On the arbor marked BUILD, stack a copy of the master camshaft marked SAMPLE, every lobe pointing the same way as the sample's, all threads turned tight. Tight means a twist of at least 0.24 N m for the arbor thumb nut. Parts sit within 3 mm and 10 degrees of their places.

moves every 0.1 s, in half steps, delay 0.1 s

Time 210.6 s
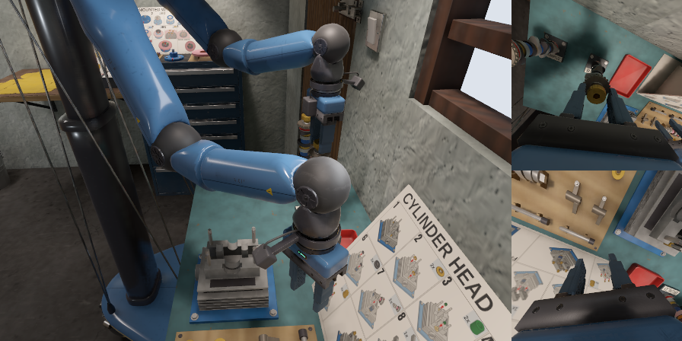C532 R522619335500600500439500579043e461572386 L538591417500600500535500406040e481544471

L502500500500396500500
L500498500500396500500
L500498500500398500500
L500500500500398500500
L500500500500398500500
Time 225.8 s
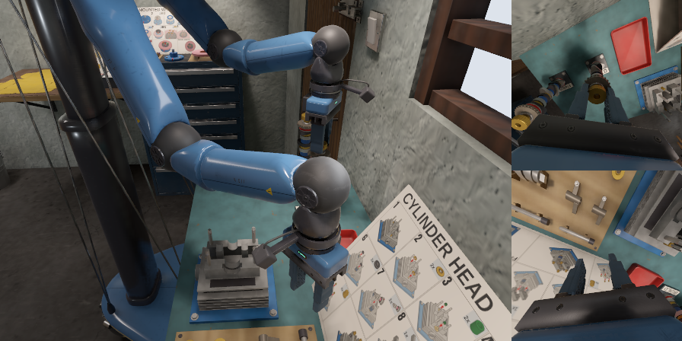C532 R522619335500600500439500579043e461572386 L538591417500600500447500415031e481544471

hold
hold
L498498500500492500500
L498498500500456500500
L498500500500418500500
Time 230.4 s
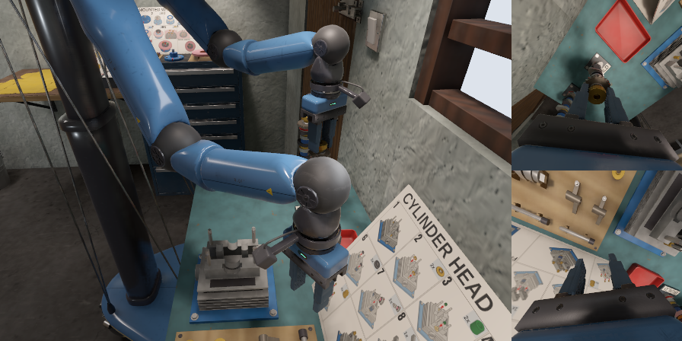C532 R522619335500600500439500579043e461572386 L538591417500600500414500449032e481544471

L500500502500598500500
L500500502500602500500
L500500500500604500500
L500500500500602500500
L502500500500602500500
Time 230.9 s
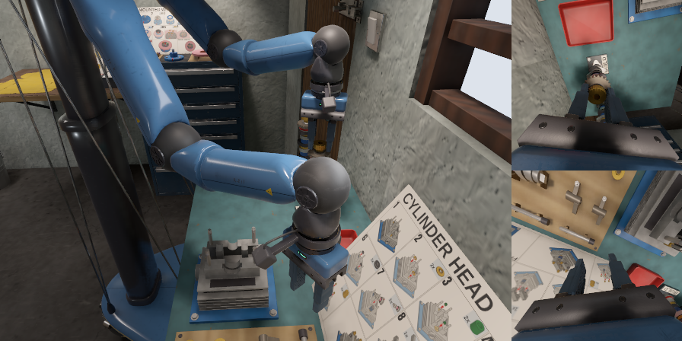C532 R522619335500600500439500579043e461572386 L538591417500600500408500539032e481544472

L502500500500604500500
L502500500500604500500
L502500500500602500500
L502500500500602500500
L502500500500604500500
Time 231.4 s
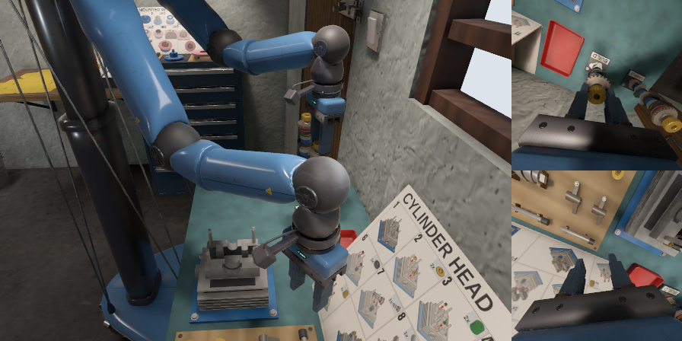C532 R521619335500600500439500579043e461572386 L538592417500600500481500598032e481544471

L502500498500604500500
L502500498500602500500
L502500498500602500500
L502500498500602500500
L502500498500602498500
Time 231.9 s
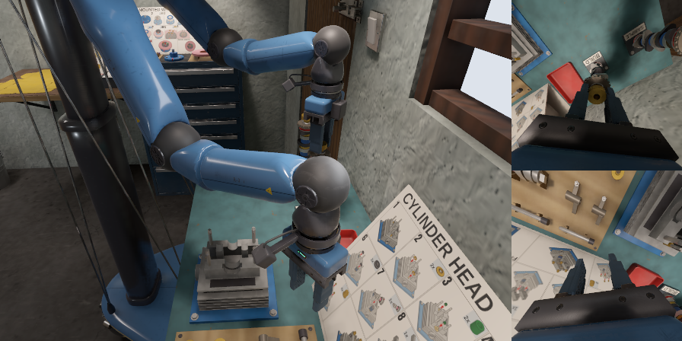C532 R521619335500600500439500579043e461572386 L538592417499600500571500571032e481544471

L500500498500604498500
L500500496500604500500
L500500496500602500500
L500500498498602500500
L500500498498602500500
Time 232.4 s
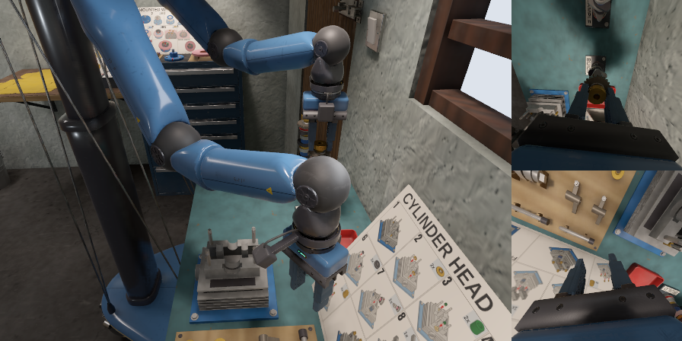C532 R522619335500600500439500579043e461572386 L538592417500600501598500481032e481544471

L498500498500604500500
L498500498500604500500
L498500498500604500500
L498500498500604500500
L498500498500602500500
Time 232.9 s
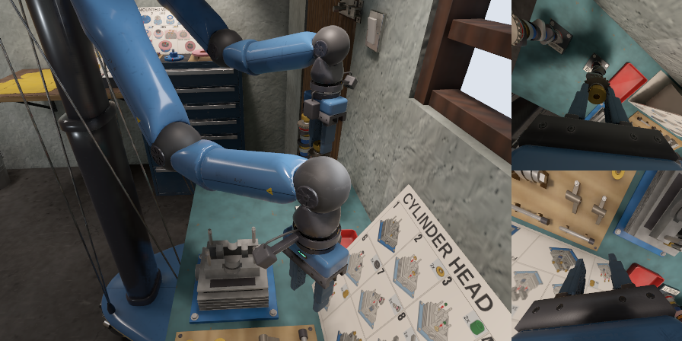C532 R522619335500600500439500579043e461572386 L538592417500600500539500408032e481544471

L498500500500602500500
L498500500500604500500
L498500500500596500500
L498500500500560500500
hold
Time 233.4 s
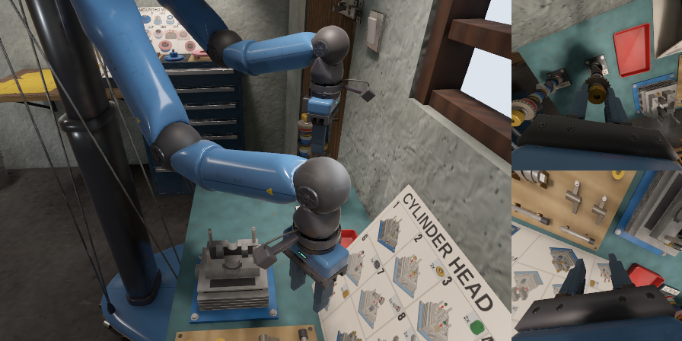C532 R522619335500600500439500579043e461572386 L538592417500600500451500413032e481545471

hold
hold
L498500500500500500510
L498500500500500500509
hold
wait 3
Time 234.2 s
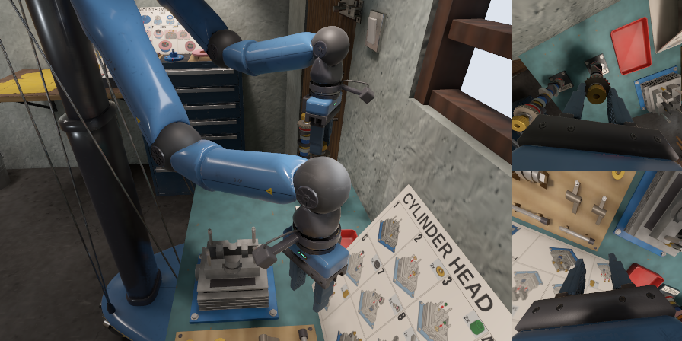C532 R522619335500600500439500579043e461572386 L538592417500600500448500415041e481545471

L500498500500476500500
L500498500500434500500
L500500500500406500500
L500500500500398500500
L500498500500398500500
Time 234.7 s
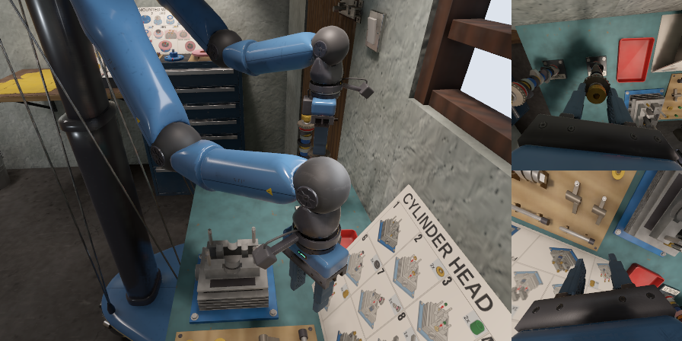C532 R522619335500600500439500579043e461572386 L538592417500600500487500401041e481544471

L500498500500396500500
L500500500500396500500
L500500500500396500500
L500500500500396500500
L500500500500398500500
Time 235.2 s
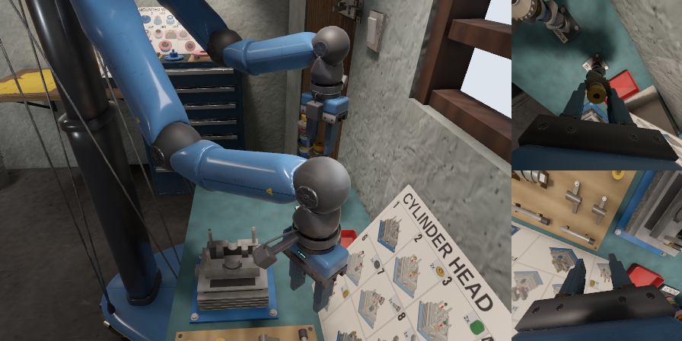C532 R522619335500600500439500579043e461572386 L538592417500600500576500435041e481544471

L500500500500398500500
L500498500500396500500
L500498500500396500500
L500500500500396500500
L500500500500396500500
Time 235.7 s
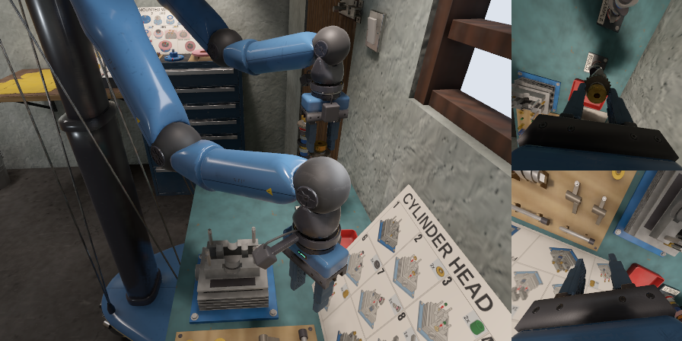C532 R522619335500600500439500579043e461572386 L538592416500600500596500527041e481544471

L500500500500396500500
L500500502500396500500
L500500502500398500500
L500498502500398500500
L500498502500396500500
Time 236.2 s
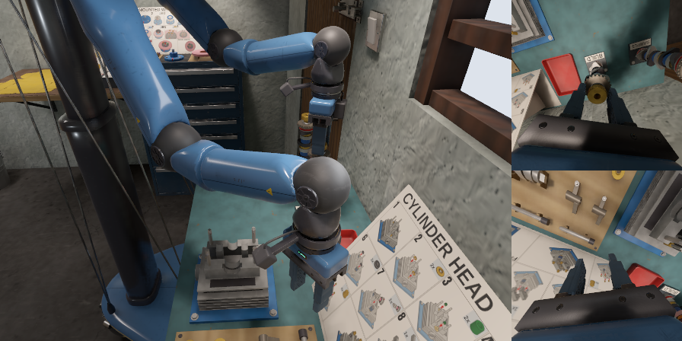C532 R522619335500600500439500579043e461572386 L538592417500600500531500595041e481544471

L500500500500396500500
L500500500500396500500
L500498500500420500500
L500498502500462500500
hold
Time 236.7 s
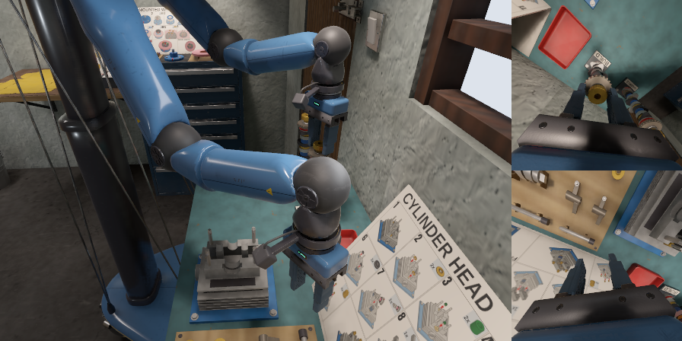C532 R522619335500600500439500579043e461572386 L539592417500600500443500582041e481544471

L498500500
hold
hold
L500500500500500500460
hold
hold
